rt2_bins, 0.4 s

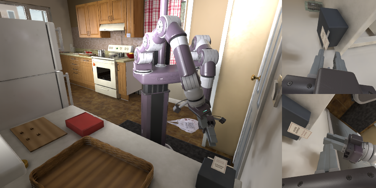R 550 -82 203, 4 42 -91, -99 11 0, 0. L 563 -21 103, 84 -35 -41, -32 27 -91, 26. Base. Camera 1005 -536 566, -88 30 -36, 32 95 1

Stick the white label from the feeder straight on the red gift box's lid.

0 128 128 128 128 128 128 255 158 131 125 130 127 93 185 128 128 128
